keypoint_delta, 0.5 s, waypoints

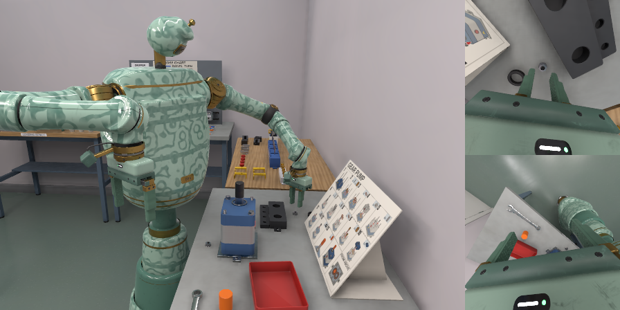R -223 328 686, 0 100 0, -77 1 64, 110. L 263 566 1242, 0 100 1, -63 -1 78, 31. Base. Camera 621, 0 28 96, 100 0 0

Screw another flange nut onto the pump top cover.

L500538501499500498500500499 B500500500
